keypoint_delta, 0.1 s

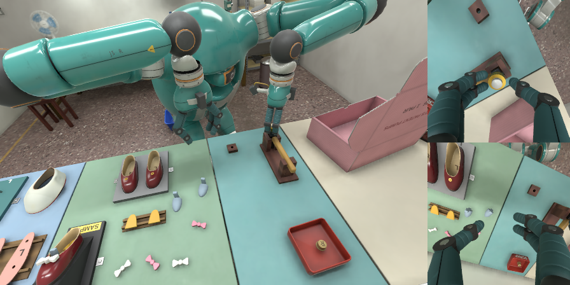R -70 326 382, -1 100 1, 83 0 56, 50, tips 0 -34 145, 12 33 147, -12 33 146. L 153 400 479, 0 100 -1, 45 1 89, 36, tips 0 27 145, 12 -26 146, -12 -26 146. Base. Camera 507, -7 69 72, 99 10 0

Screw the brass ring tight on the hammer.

R500500500497500497504500502t500500500i500500500m500501500 L499500500473500510527500489t500500500i500500500m500500500 B500500500
